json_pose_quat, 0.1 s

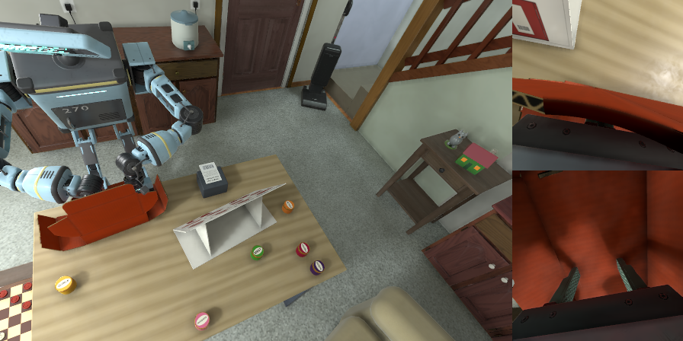R 525 -52 17, -1 -1 -100, 100 7 -1, 68. L 586 94 85, 38 2 -93, 7 -100 0, 0. Base. Camera 1197 115 1075, -49 40 -78, 44 88 17
{"right": {"position": [0.525, -0.052, 0.017], "rotation": [0.000, 0.682, 0.731, -0.005], "gripper": 0.068}, "left": {"position": [0.586, 0.094, 0.085], "rotation": [0.004, -0.981, -0.033, -0.192], "gripper": 0.000}, "base": [0.000, 0.000, 0.000]}

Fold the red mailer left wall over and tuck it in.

{"right": {"position": [0.524, -0.055, 0.062], "rotation": [0.004, 0.682, 0.731, 0.000]}, "left": {"position": [0.583, 0.094, 0.072], "rotation": [0.006, -0.983, -0.031, -0.180], "gripper": 0.001}, "base": [0.000, 0.000, -0.001]}
